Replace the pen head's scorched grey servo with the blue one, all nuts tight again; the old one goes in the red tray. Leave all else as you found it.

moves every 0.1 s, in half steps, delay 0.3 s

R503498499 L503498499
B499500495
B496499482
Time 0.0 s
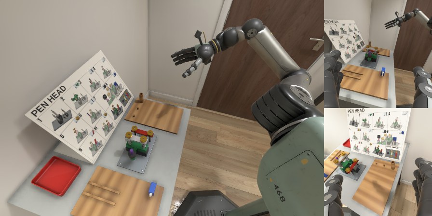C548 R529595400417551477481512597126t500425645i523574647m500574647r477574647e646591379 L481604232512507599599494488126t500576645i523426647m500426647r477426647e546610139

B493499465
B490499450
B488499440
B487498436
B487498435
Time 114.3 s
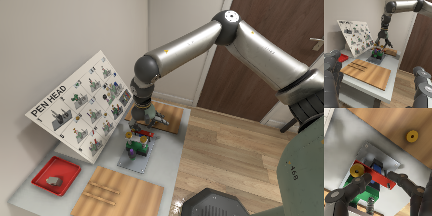C548 R491639347500600500593500537027t500479644i523599632m500525646r477603629e553545378 L488604219494507600600494506126t500576645i523426647m500426647r477426647e570612134

R484500515
R488500521
R491500522
Rt500502500
R501498509t500504500
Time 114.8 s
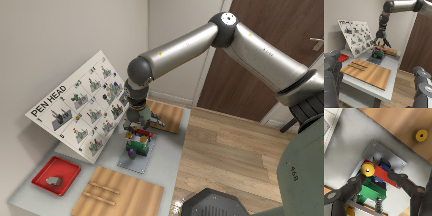C548 R486639347500600500593500538039t500468646i523599632m500525646r477603629e551546375 L488604218494507600600494506126t500576645i523426647m500426647r477426647e570612134

Rt500506499
Rt500508499
Rt500509498
R503500514t500510498
R504498523t500510498
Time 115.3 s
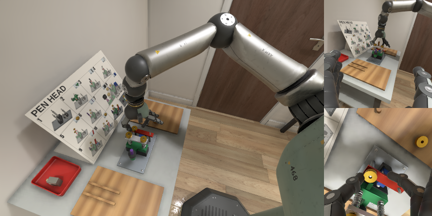C548 R485639349500600500593500537040t500467646i523599632m500525646r477603629e551546375 L488604219494507600600494506126t500576645i523426647m500426647r477426647e570612134

R508498529t500511498
R513498528t500512497
R517500522t500513497
R521500512t500512497
R522500504t500510498
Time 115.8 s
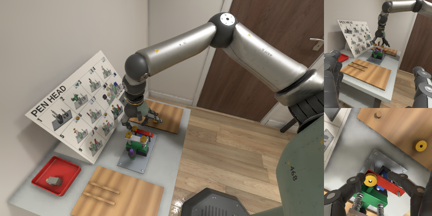C548 R485639353500600500593500537038t500469646i523599632m500525646r477603629e552546377 L488604219494507600600493506126t500576645i523426647m500426647r477426647e570612135

R520498499t500506499
R517498494t500498501
R517500489t500494501
R515500484t500493501
R510500480t500493501
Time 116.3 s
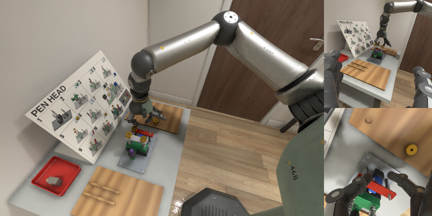C548 R489639354500600500593500537025t500482643i523599632m500525646r477603629e555546380 L488604219494507600600494506126t500576645i523426647m500426647r477426647e570612134

R505500476t500493502
R499500474t500492502
R493500478t500491502
R487500482t500490502
R483500487t500489502
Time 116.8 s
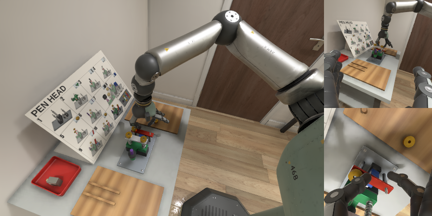C548 R492639350500600500593500537028t500479643i523599632m500525646r477603629e555546380 L488604219494507600600494506126t500576645i523426647m500426647r477426647e570612135

R481500495t500489503
R481500506t500490502
R484500513
R488498519t500496501
R491498524t500499500
